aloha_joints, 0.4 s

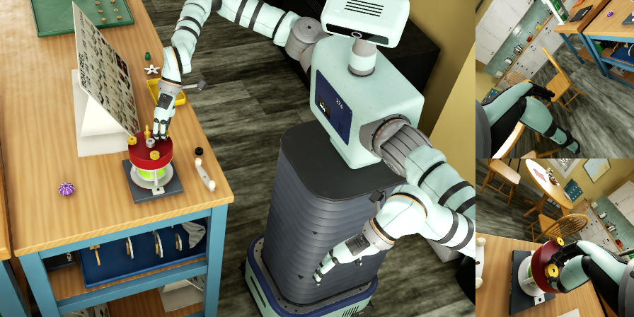R joints 96 70 -81 107 103 -55 33, 536 -144 152, -1 -1 -100, 73 69 -1, 15, tips 6 29 102, 21 55 104, 6 58 104. L joints -26 83 64 123 121 -99 53, 355 448 249, 0 0 -100, -100 0 0, 81, tips 13 10 103, 18 -89 104, 3 -90 105. Torso joints 216. Base. Camera 842 876 1188, -32 -61 -73, -92 39 8
[-0.462, 1.453, 1.122, 2.146, 2.106, -1.728, 0.919, 1.00, 0.013, 0.010, 0.103, 0.018, -0.089, 0.104, 0.003, -0.090, 0.105, 1.671, 1.228, -1.418, 1.874, 1.804, -0.958, 0.569, 0.19, 0.006, 0.029, 0.102, 0.021, 0.055, 0.104, 0.006, 0.058, 0.104, 0.216, 0.000, 0.000, 0.000]

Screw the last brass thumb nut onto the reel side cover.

[-0.462, 1.453, 1.123, 2.146, 2.107, -1.728, 0.919, 1.00, 0.013, 0.010, 0.103, 0.018, -0.089, 0.104, 0.003, -0.090, 0.105, 1.748, 1.217, -1.491, 1.960, 1.571, -1.052, 1.106, 0.28, 0.011, 0.024, 0.104, 0.020, 0.059, 0.105, 0.005, 0.058, 0.104, 0.216, 0.000, 0.000, 0.000]
